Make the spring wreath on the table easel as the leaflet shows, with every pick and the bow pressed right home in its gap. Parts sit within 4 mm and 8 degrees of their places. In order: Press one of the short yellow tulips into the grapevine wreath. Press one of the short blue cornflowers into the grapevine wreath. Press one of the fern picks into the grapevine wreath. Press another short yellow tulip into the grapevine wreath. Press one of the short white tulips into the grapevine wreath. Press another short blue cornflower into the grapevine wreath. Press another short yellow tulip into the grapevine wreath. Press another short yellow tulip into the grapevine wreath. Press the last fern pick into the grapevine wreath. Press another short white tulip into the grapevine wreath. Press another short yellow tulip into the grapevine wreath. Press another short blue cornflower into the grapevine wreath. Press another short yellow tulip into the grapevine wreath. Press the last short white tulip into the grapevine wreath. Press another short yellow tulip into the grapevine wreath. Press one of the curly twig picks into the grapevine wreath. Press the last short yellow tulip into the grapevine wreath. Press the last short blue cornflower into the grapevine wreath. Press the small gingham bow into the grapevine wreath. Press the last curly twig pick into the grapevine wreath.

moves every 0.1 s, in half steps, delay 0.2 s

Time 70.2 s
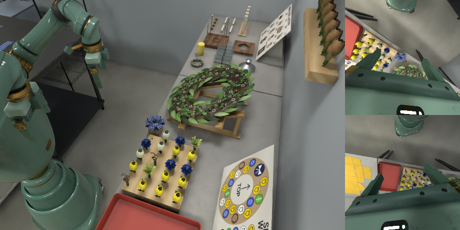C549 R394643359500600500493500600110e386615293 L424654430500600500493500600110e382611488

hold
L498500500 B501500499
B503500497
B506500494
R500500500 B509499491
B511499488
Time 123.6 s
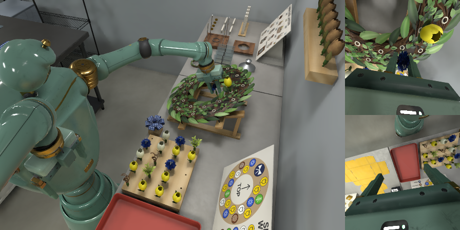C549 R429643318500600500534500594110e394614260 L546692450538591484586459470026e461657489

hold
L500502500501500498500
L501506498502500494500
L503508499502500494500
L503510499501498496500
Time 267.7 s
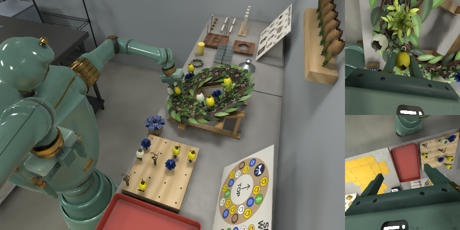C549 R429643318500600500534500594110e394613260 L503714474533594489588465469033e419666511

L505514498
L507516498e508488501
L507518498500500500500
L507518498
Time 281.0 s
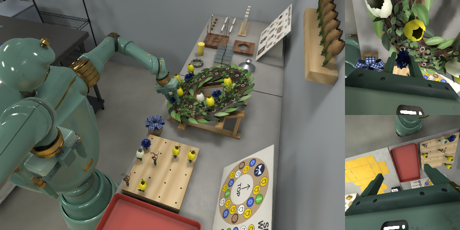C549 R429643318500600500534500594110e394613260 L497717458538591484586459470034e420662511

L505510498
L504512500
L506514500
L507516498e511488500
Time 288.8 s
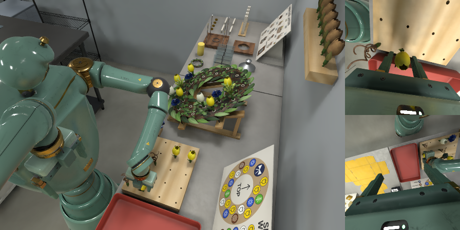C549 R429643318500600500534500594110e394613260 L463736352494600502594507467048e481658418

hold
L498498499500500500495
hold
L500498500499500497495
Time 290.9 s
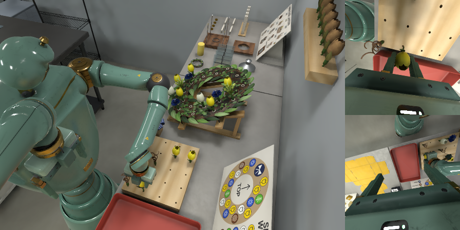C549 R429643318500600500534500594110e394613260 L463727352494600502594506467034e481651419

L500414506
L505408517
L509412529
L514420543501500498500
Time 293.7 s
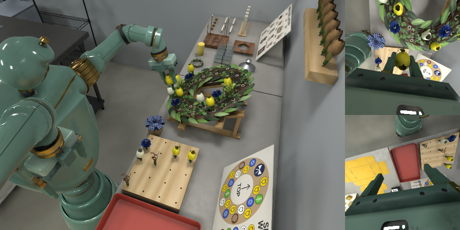C549 R429643318500600500534500594110e394613260 L493675449529595488589468468034e434650507

L537566522
L532566506501500498500
L527558497
L522548493
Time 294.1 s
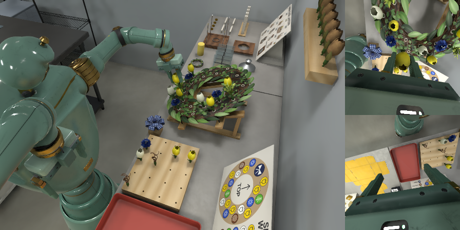C549 R429643318500600500534500594110e394613260 L501685459531594488589467469034e429653509

L520542492
L515536493
L513530494
L510522497
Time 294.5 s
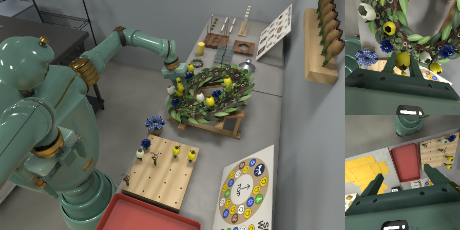C549 R429643318500600500534500594110e394613260 L506696458531594488589467469034e431653508

L506514500
L502506501
hold
hold
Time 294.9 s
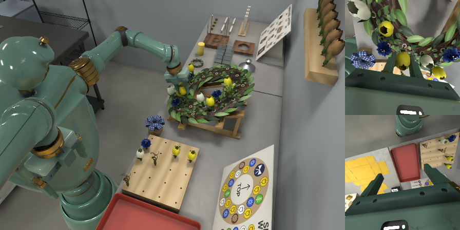C549 R429643318500600500534500594110e394613260 L508701458531594488589466469034e433653508

L501502498501500498500
L503506497
L503508497503498497500
L503506497503498497500
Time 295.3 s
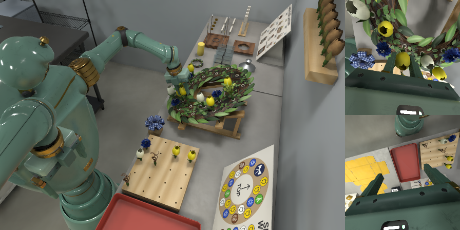C549 R429643318500600500534500594110e394613260 L509702458532594488589466469034e433653508

L503506497
L503506497501500498500
L503508499
L503508499
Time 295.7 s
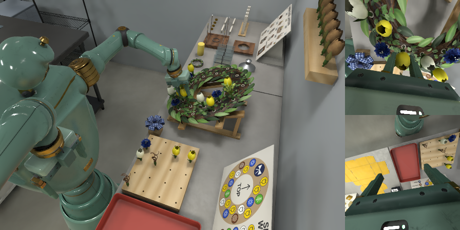C549 R429643318500600500534500594110e394613260 L510703457533594490589465469034e434652507

L503510499
L505510498
L505510498
L504510500
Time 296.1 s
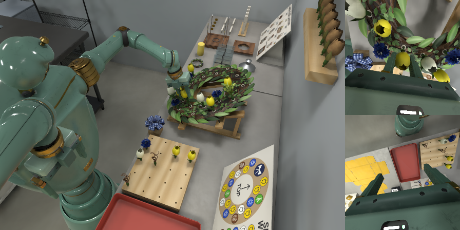C549 R429643318500600500534500594110e394613260 L510706457534594490588465469034e435652507

L504510500
L504510500
L505512498
L505512498
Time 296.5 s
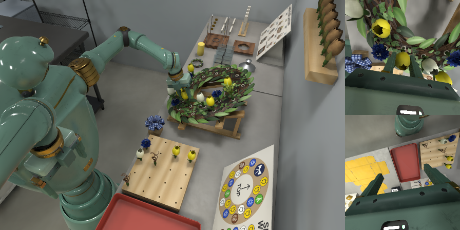C549 R429643318500600500534500594110e394613260 L511708456534594490588465469034e436652507

L505512498
L505512498
L507516498
L509518499
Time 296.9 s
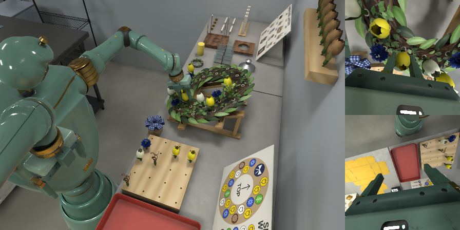C549 R429643318500600500534500594110e394613260 L512709456534594490588465469034e437652506

L509518499
L507518498
L508516496
L508516496
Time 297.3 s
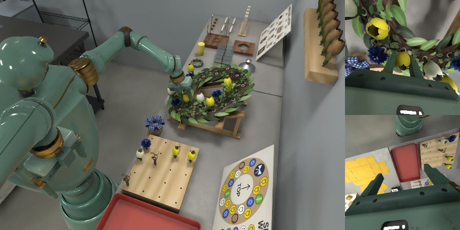C549 R429643318500600500534500594110e394613260 L513712456534594490588465469033e438652506

L510518497
L509518499
hold
hold
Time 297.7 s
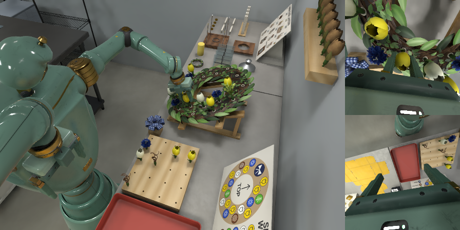C549 R428643318500600500534500594110e394613260 L513712456534594490588465469034e439652505

L504506500
L500500500500500500514
L500498500500500500513
hold
hold
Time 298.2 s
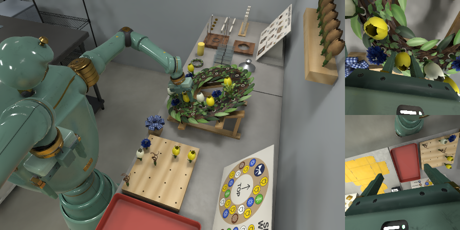C549 R429643318500600500534500594110e394613260 L513713455533594490588465469047e438652505

hold
hold
hold
hold
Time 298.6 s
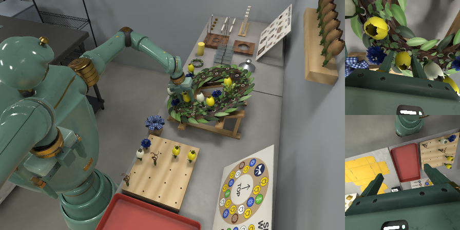C549 R429643318500600500534500594110e394613260 L513712456534594490588465469047e438652506

hold
L497492501
L492484504
L488472504
L485464507
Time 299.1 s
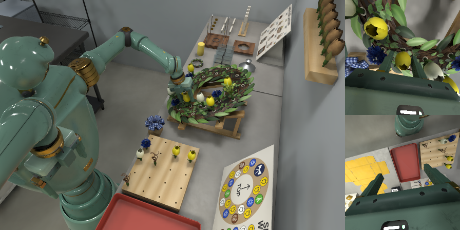C549 R429643318500600500534500594110e394613260 L513712456534594490588465469047e438652506

L480456508
L476448506
L473446498
L473448486
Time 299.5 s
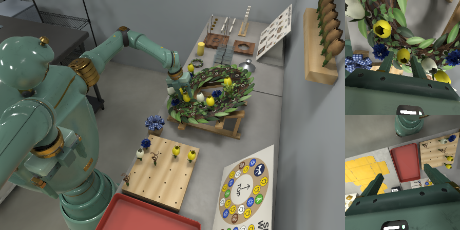C549 R429643318500600500534500594110e394613260 L510705457534594490588465469047e434652507

L478454468500502500500
L483462455501506503500
L489476445501510503500
L491484437501512503505
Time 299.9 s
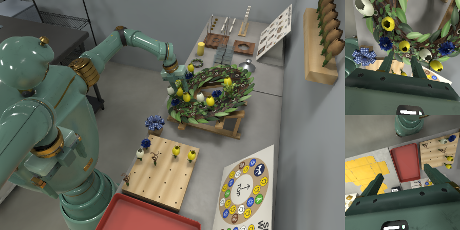C549 R429643318500600500534500594110e394613260 L505694454534593490588464469047e433652508

L490492434504516501500
L488496434506518502500
L484500434505520504500
Re500500500 L479502437503522503500e537480475
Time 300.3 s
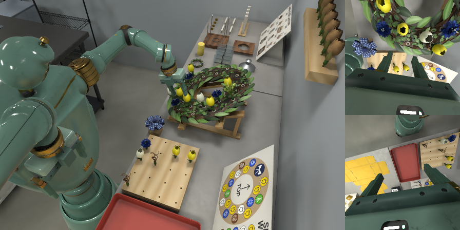C549 R429643318500600500534500594110e394613260 L503690442532594489586466461052e441649504

L475504442505526504500
L470506442506528502500
L468510443505530504500
L465512444507532505500
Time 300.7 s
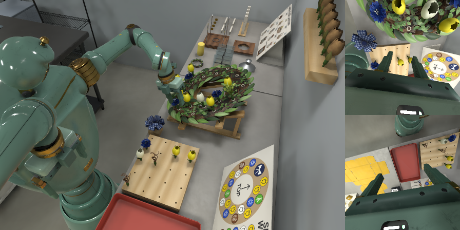C549 R429643318500600500534500594110e394613260 L499691429528595488579470446052e449645499

L464514446507534505500
L464514448507534505500
L463516450507534505500
L462518452507534505500
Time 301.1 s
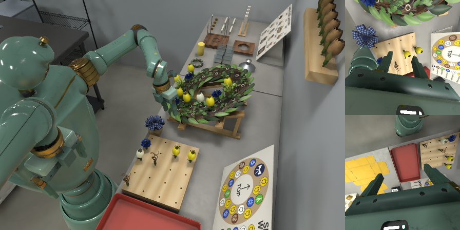C549 R429643318500600500534500594110e394613260 L492693417522597487565475428052e456643493

L461518451507536505500
L460516453507536505500e533488457
L460516453507536505500
L460518453507536503500
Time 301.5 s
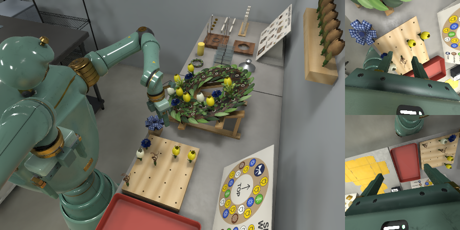C549 R429643318500600500534500594110e394613260 L484697407516598488546481413052e464642485

L458520452507534505500
L460518453507534505500
L461516451507534505500
L461516451507532505500
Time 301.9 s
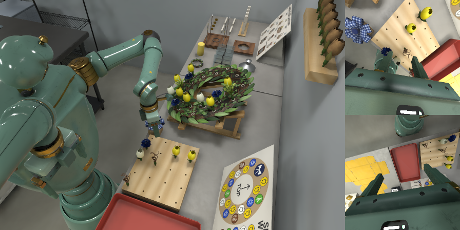C549 R429643318500600500534500594110e394613260 L476701397510599490523488403052e471640475

L462516452507530505500
L462518454507530505500
L462518454506528502500
L461518451504526501500
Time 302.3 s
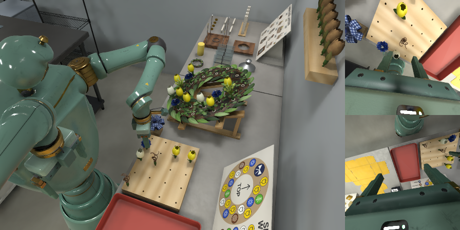C549 R429643318500600500534500594110e394613260 L468705387505600494500494400052e477641461

L459518451503524503500
L459518451505520504500
L460518453503518503500
L461520456502516501500
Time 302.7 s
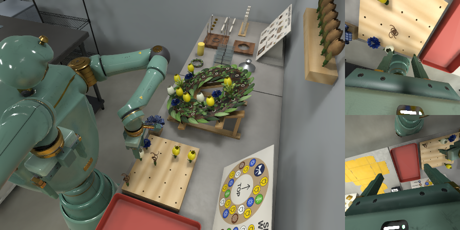C549 R429643318500600500534500594110e394613260 L460709377502600497481498402052e481642446

L461524456502512501500
L463528456502508501500
L467538458499506502500
L473544462
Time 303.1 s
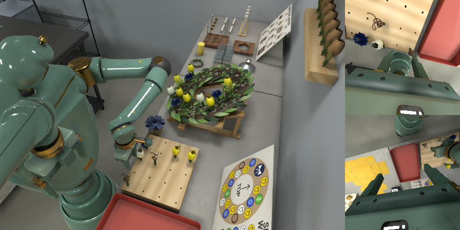C549 R429643318500600500534500594110e394613260 L452713367501600500469500405052e482645431

L479548475
L486548486500500500500
L492544493
L496540499
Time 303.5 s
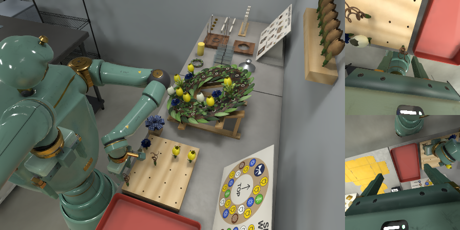C549 R429643318500600500534500594110e394613260 L446722360500600500467500406052e481651421

L499536502
L502532501
L500526500
L498516499
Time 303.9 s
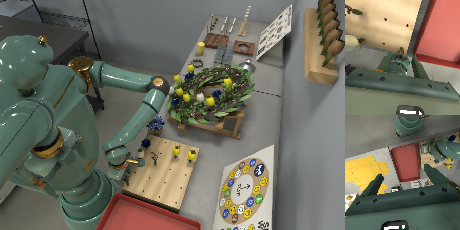C549 R429643318500600500534500594110e394613260 L445731359500600500467500406052e481658419

L500508500
hold
hold
hold
